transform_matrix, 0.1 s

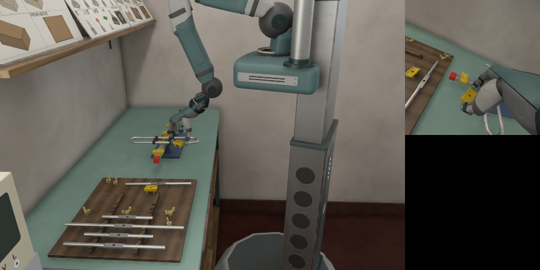R 363 166 116, -3 25 -97, 99 10 0, 23, tips 15 20 124, 15 71 126, 7 44 63. Base. Camera -258 1147 623, 43 -82 -39, -89 -46 -3
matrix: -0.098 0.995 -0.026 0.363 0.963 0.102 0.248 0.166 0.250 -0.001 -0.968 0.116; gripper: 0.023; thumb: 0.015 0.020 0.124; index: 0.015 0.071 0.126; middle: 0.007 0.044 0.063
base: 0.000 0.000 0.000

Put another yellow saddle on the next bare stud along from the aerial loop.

matrix: 0.091 0.996 0.024 0.405 0.966 -0.094 0.240 0.104 0.241 0.001 -0.971 0.118; gripper: 0.008; thumb: 0.016 0.028 0.123; index: 0.016 0.063 0.124; middle: 0.007 0.045 0.063
